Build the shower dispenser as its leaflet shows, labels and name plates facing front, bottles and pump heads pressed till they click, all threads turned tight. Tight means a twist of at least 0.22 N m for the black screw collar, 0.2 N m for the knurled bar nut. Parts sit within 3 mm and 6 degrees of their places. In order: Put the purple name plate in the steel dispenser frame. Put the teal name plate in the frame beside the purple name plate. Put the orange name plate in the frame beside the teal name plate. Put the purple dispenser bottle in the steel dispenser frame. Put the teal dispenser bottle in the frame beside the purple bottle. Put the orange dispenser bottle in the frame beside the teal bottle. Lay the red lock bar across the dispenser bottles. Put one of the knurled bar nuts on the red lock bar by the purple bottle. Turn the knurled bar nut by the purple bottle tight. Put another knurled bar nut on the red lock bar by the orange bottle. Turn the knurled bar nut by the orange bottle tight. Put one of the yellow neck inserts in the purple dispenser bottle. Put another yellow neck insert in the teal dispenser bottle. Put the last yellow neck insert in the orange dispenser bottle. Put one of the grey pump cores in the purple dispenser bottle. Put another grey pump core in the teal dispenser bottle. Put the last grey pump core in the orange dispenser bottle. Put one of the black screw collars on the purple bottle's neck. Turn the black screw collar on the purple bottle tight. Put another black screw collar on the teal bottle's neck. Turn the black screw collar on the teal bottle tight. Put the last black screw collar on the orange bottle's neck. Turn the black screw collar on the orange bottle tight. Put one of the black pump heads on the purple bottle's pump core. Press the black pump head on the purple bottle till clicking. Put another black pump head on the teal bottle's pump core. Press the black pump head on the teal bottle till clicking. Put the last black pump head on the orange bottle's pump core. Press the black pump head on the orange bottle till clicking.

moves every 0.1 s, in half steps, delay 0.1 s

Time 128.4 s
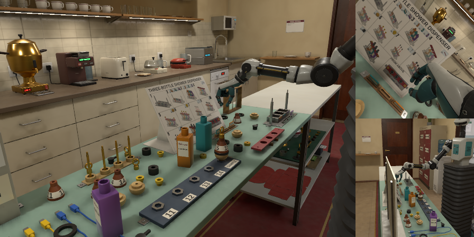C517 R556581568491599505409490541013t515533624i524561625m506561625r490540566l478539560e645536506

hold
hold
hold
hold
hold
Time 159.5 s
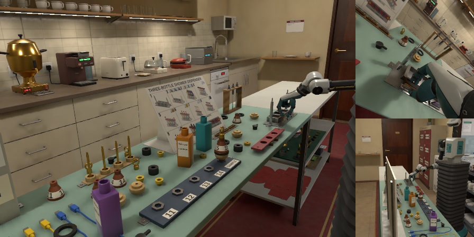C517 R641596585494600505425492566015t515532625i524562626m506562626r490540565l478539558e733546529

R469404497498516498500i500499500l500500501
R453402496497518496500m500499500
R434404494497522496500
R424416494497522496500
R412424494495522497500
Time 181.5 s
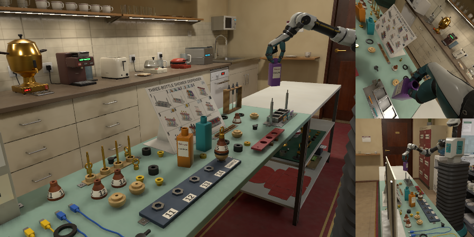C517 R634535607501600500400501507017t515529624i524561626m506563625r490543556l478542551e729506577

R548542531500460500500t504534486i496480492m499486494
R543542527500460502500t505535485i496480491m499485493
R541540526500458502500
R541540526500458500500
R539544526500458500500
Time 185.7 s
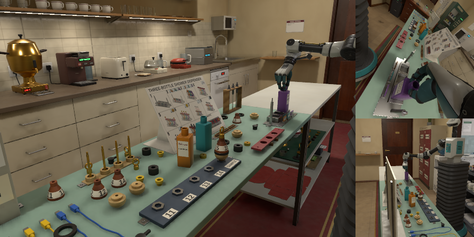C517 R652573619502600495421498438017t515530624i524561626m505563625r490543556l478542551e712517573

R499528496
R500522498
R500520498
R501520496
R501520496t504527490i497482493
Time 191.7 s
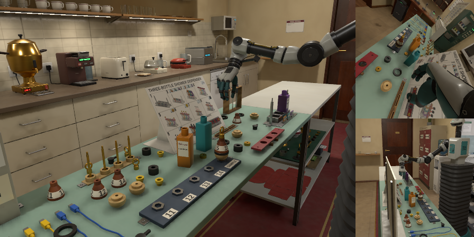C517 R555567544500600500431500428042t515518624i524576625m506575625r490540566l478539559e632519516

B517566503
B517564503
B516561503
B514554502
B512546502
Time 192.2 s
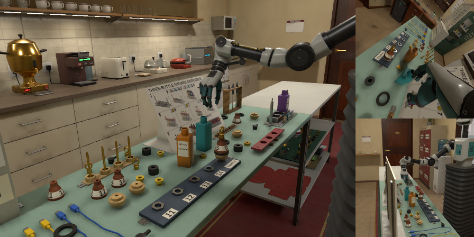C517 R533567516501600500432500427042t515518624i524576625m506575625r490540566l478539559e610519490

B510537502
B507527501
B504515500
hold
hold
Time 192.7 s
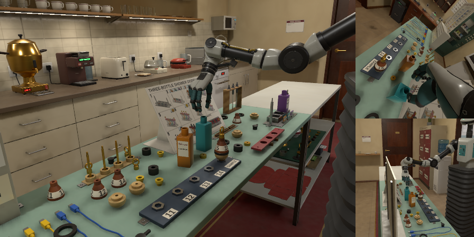C517 R524567506501600500432500427042t515518624i524576625m506575625r490540566l478539559e602519480

hold
hold
hold
hold
hold
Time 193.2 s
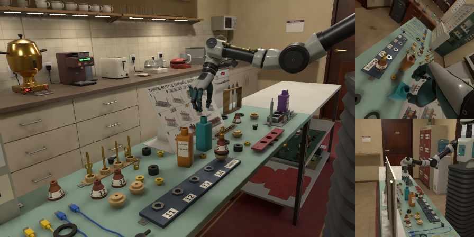C517 R525567507500600500432500427042t515518624i524576625m506575625r490540566l478539559e602519480

hold
hold
hold
hold
hold
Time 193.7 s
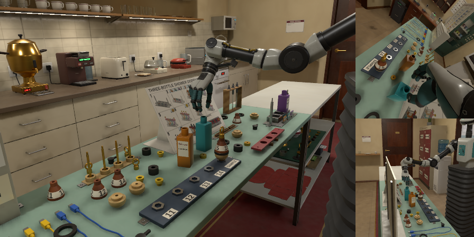C517 R525567507500600500432500427042t515518624i524576625m506575625r490540566l478539559e602519480

hold
hold
hold
R504512501t500498500i500502500m500502500
R505530505
R505546503
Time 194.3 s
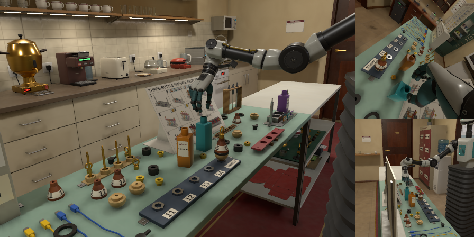C517 R525570507500600500432500427044t515517624i524577625m506577625r490540566l478539559e602518480

R502548500
R501542496
R501530496
R502514498
hold
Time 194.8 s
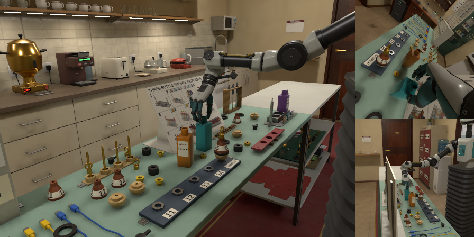C517 R525580508501600500432500427045t515517624i524578625m506577625r490540566l478539559e601516480

R502496498
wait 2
Rt500505500i500495500m500495500
hold
Ri500495500m500495500
Rt500503500i500495500m500495500
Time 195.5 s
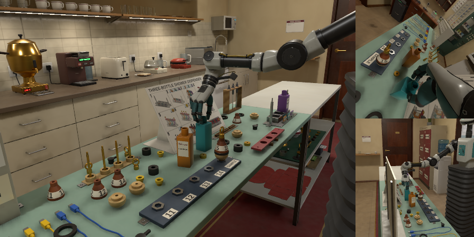C517 R525580508500600500432500427037t515521624i524573625m506573625r490540566l478539559e601516480

Rt500503500i500495500m500495500
Ri500495500m500495500
Rt500503500i500495500m500495500
Ri500495500m500495500
Rt500503500i500495500m500495500
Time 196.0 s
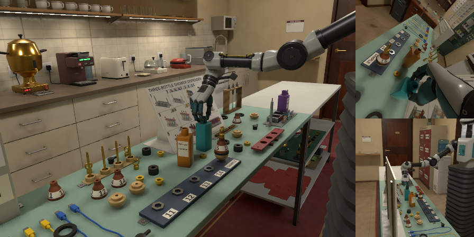C517 R525580508500600500432500427026t515524624i524566625m506565625r490540566l478539559e601516480

Rt500503500i500495500m500495500
Rt500499500i499495500m500501500
Rt500506499i499497499m500497499
Rt502520495i498492497m500491496r500500497l501500498
Rt503531489i498487494m499486493
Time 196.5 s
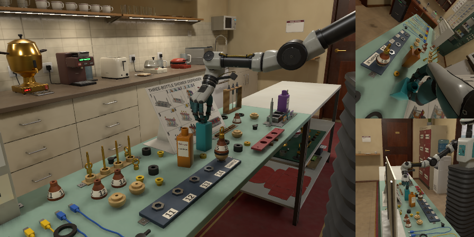C517 R525580508500600500432500427020t515526624i524561625m506562625r490540566l479539559e601516480

Rt503524492i498489496m499489495r500500497l501500497
Rt502524492i498488496m499488495r500500497
R501484496l500500498
R501462496r500500497l500500498
R502436498500504502500
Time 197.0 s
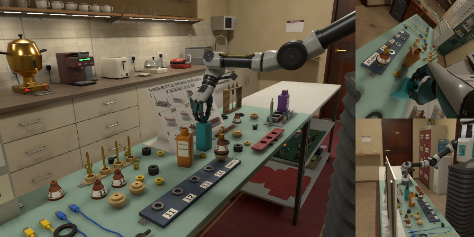C517 R525579508500600500432500427018t515528624i524561625m505562625r490540561l479540555e601517480

R504412499500508502500m500487495r500501497l500501498
R511404506500518500500
R520402521500530498500t502527491i497486495m500486494r500501497l500501498
R530420538500538498500t503530488i497484494m500484492l500501498
R541438552500542500500t503533486i497483493m500483491r500501498
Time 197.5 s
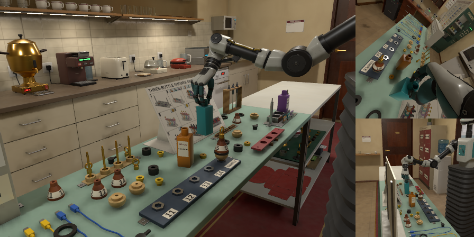C517 R528558511500600500421500438018t515528624i524561625m505561625r490541557l478541552e608523482

R548460561500542500500l500501499
R553472566500540500500r500501499
R551478567500540500500t502526491i497487495m499486493r499501499
R549480563500540500500t502523492i497489496m499487494
R548480561500542500500
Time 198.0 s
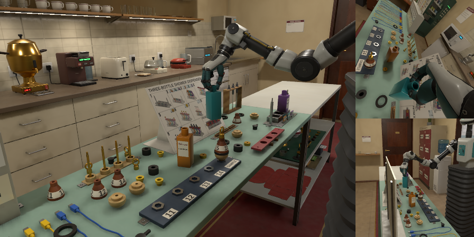C517 R541550529500600500404500473018t515527624i524560625m507562625r490543556l478542551e622527491

R548482559500540500500r500501500
R548482561500540500500
R548482561500542500500
R548482557500542500500
R547484555502542500500
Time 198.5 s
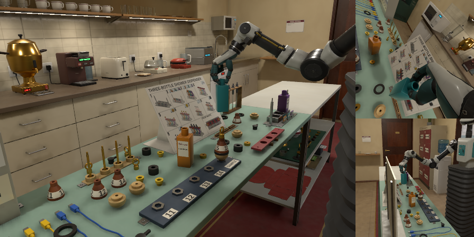C517 R551546543500600500400500505019t515527624i523561625m507562625r490543556l478542551e634528499

R549486555502540500500
R549486555500540500500
R551488551500540500500
R551490551500542500500
R552490548502542500500
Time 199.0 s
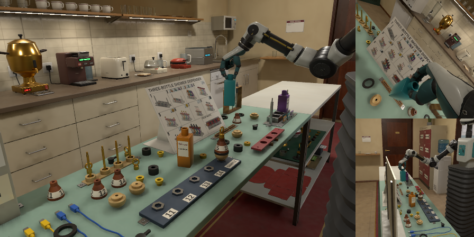C517 R563544557500600500408500540019t515527624i523561625m507562625r490543556l478542551e646526504

R554490548502540500500
R556492546500540500500
R558496545500542500500
R558496543500542500500
R560496543500542498500
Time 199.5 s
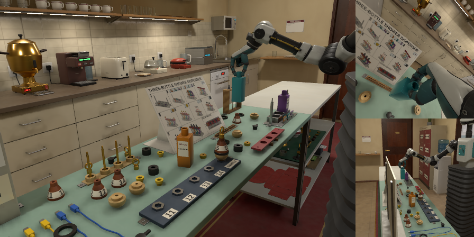C517 R577543570499600500428500569019t515527624i523561625m507562625r490543556l478542551e656523508

R559498541500540498500
R561500541502540500500
R563502538502542500500
R565502536500542500500
R564504534500542500500
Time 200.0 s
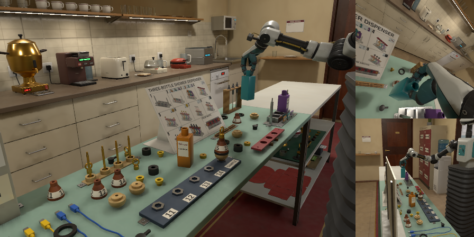C517 R593544582500600500460500592019t515527624i523561625m507562625r490543556l478542551e665519511

R564506534500540500500
R568510533500540498500
R570510533500540498500
R570510531502542500500
R572510531502542500500
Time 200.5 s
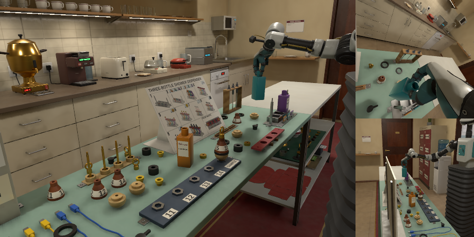C517 R608547590500600500491500600019t515527624i523561625m507562625r490543556l478542551e673514513

R572510531500542500500
R574512533500542498500
R574512533500540498500t501524492i499489496m499486493
R576514532500540500500t502525491
R578522532500542500500t501524493
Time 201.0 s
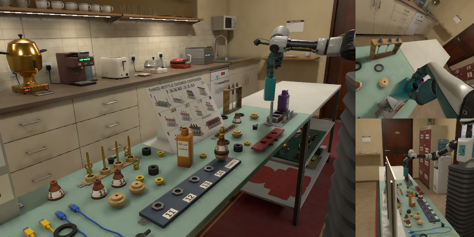C517 R629551600500600500530500595018t515527624i524560625m507562625r490543556l478542551e676511515

R574534533502542500500i498490497
R561550525502540500500t502524492
R539560516502534500500t503528490i497489496m498485493
R519564505500528498500t503531488i497487495m498483492
R504554499500518498500t504534486i497485494m499482491
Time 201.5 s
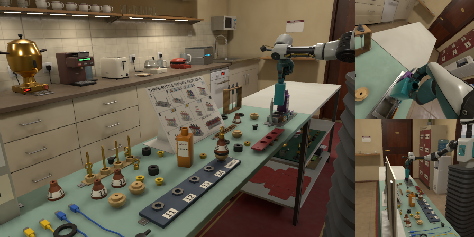C517 R642563606499600500557500582018t515527624i524560625m505561625r490543556l478542551e667516513

R497532494500510498500
R499512494
hold
hold
hold
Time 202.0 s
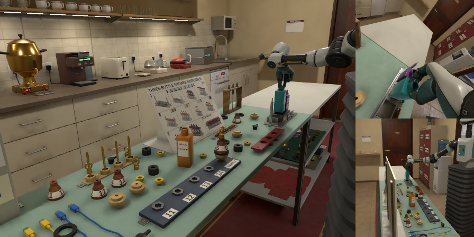C517 R642569606500600500562500578018t515528624i525560625m506561625r490543556l478542551e662518512

hold
hold
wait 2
R502500498502508500500
R502506500502516500500
R500508498500514500500
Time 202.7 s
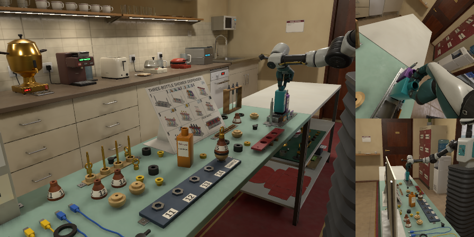C517 R642570607500600500567500574018t515528624i525560625m506561625r490543556l478542551e659518512

R499506496
R499504496500502500500
R501502496
R501502496
R501502496
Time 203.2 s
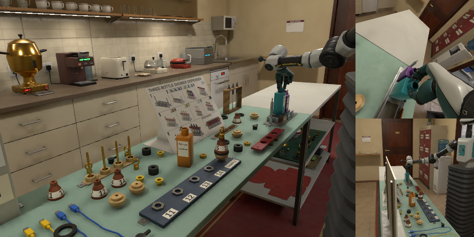C517 R642573607500600500568500573018t515528624i525560625m506561625r490543556l478542551e655518512

hold
hold
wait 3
R503494493
Rt505533486
hold
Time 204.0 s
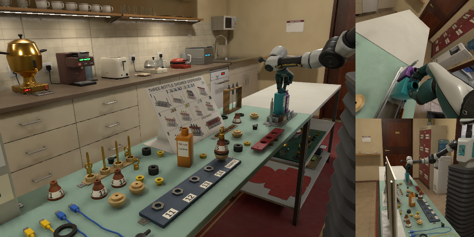C517 R642573606500600500568500573018t515528624i525560625m506561625r490543556l478542551e656518512

hold
R499506496
R499520496t503526491i497488496m499485493
R499528494t503523492i497490496m499487494
R499524494
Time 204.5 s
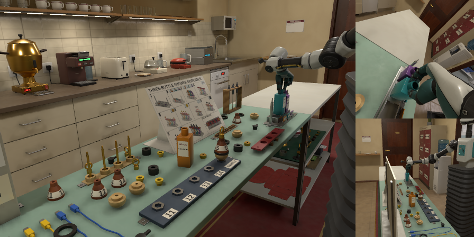C517 R642576607500600500568500573018t516528624i525560625m506561625r490543556l478542551e653519511

R501520494
R501518496
R501520494t503525492i497488496m500486494
R501526492t503529489i497487495m500485493
R501526492t503532487i497485494m500484492
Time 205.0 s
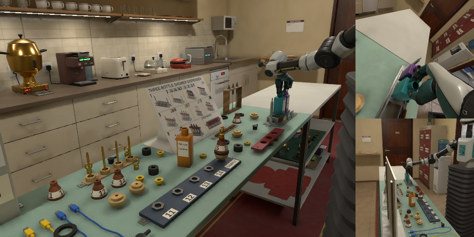C517 R642579607500600501568499573018t516527624i524560625m506561624r490543556l478542551e649518511

R501522492498500500500t503534487i497484494m499484493
R501510492t503534486
R501498492
R501488492
R501482492
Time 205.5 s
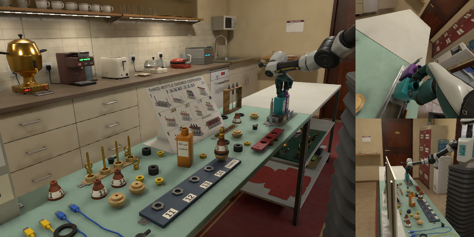C517 R642579607500600501568500574017t516527624i524559625m505560624r490543556l478542551e651519511

R501482492
Rt502530489i497485494m500485493
Rt503533487i497483493m500483492
hold
R501484494m499482491
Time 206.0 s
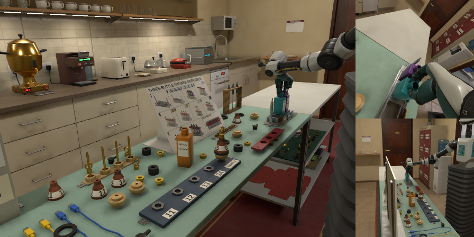C517 R642579607500600500568500573018t516528624i524560625m506561625r490543556l478542551e653520511

Rt501517495i498491497m499491496
Rt500499500i499500500m500499500
Rt500497500i499502500m501502500
Rt500496500i500504500m501504500
Rt500491500i500511500m500510499r500499502l500499501
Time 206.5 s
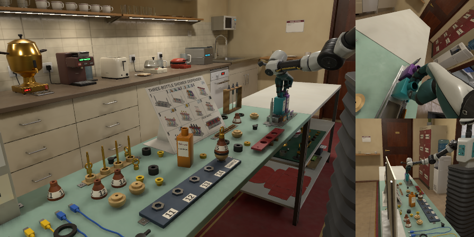C517 R642577607500600501568499573024t516525624i524563626m506564626r490543556l478542551e653519511

Rt499491500i500515499m500514499r500500504l501498505
Rt499495500i500510500m500509500r500499504l500499503
Ri500504500r500497504l501499505
Ri500499500m500499500r500497504l501499504
Rt500501500i500499500r500499504
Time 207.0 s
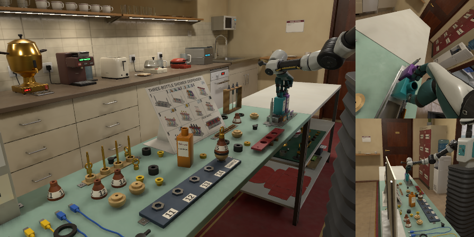C517 R642577607500600500568500573043t515517624i524576625m506576625r490540563l479539558e653519511

R501484494r500501503l500499502
R501464494r500500502
R494444491r500500502l500500501
R481432481500496500500
R458440464500492500500
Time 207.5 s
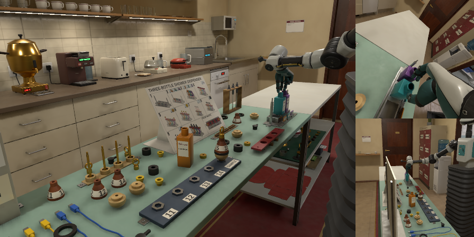C517 R640569605500600501567499574042t515518624i524575625m506575625r490540566l478539559e658519512

R430464444500490500500
R412488431498488500500
R405500428498488500500
R405500428500486500500
R408500430500486500500
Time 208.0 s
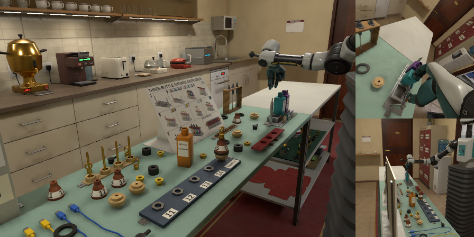C517 R620565590500600501560499580042t515518624i524575625m506575625r490540566l478539559e656526506

R408498430500486500500
R408498430498486500500
R410500430498486500500
R410500432500486500500
R410500432500486500500
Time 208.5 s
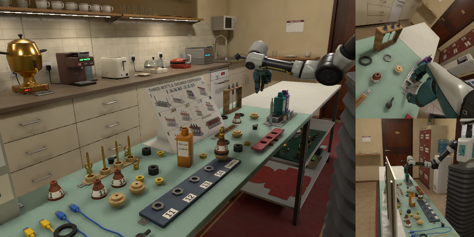C517 R597566573500600500549499587042t515518624i524575625m506575625r490540566l478539559e642534495

R408498432500486502500
R408500430500486502500
R408500430500486500500
R408500430500486500500
R408498430500486500500
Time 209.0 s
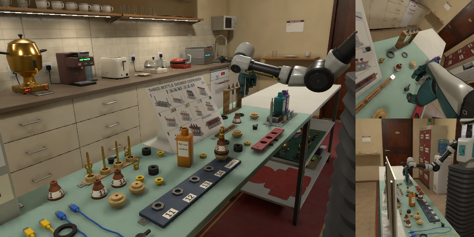C517 R574566556500600501539499592042t515518624i524575625m506575625r490540566l478539559e625536482

R410500430500486500500
R410498430500488500500
R416500433500490502500
R423498440500490502500
R435498450500492500500
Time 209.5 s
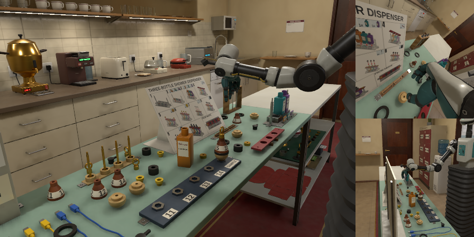C517 R552567540500600501529499596042t515518624i524575625m506575625r490540566l478539559e610533470

R447496458500494500500
R465498471500496500500
hold
hold
R502496498
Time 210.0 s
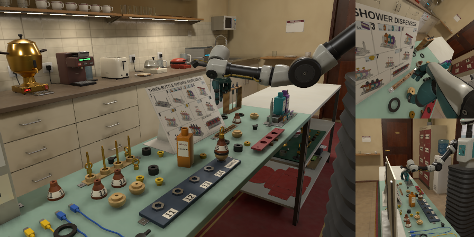C517 R544567534500600501526499597042t515518624i524575625m506575625r490540566l478539559e605530466

hold
B500501501
B500508510
B499522527
B497536544
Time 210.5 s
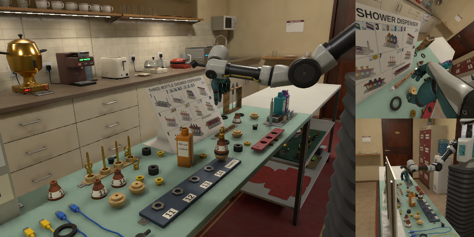C517 R539567528500600500523500597042t515518624i524575625m506575625r490540566l478539559e601529461

B496547556
B495552562
B495549560
B496541550
B498528535
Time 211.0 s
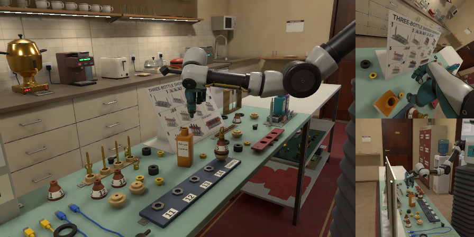C517 R507566474500600501501499600042t515518624i524575625m506575625r490540566l478539559e584530428

B499512516
hold
hold
hold
hold
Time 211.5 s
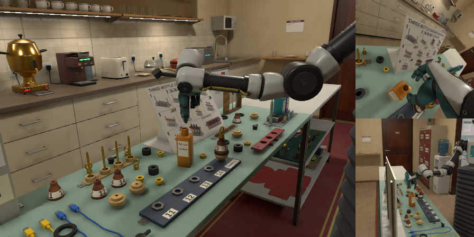C517 R506567474500600500500500600042t515518624i524575625m506575625r490540566l478539559e582529424

hold
hold
hold
hold
hold
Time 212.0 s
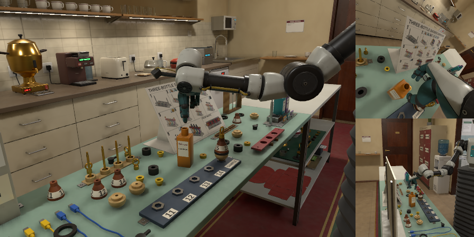C517 R505567473500600501500499600042t515518624i524575625m506575625r490540566l478539559e582529423

hold
hold
hold
hold
hold
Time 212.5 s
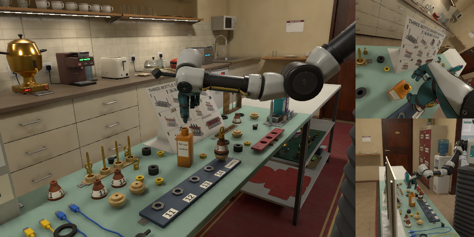C517 R505567473500600500500500600042t515518624i524575625m506575625r490540566l478539559e582529423

hold
hold
hold
R502498500
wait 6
R498512498t500498500i500502500m500502500
R496530501
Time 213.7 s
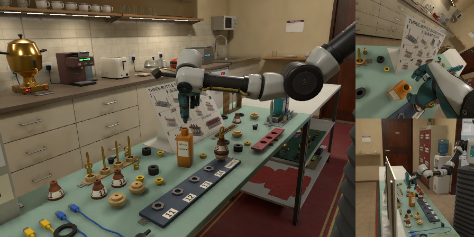C517 R505568473500600501500499600042t515518624i524576625m506576625r490540566l478539559e582529423

R498546500
R500550500
R502542498
R502530498
R504512497
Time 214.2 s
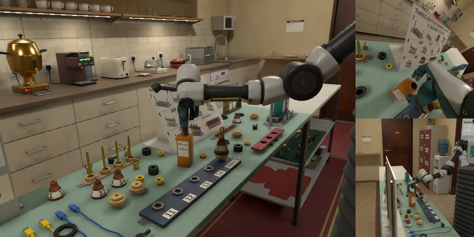C517 R505580473500600500500500600045t515517624i524577625m506577625r490540566l478539559e582529424

R504504497
hold
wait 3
Rt500505500i500495500m500495500
hold
Rt500505500i500495500m500495500
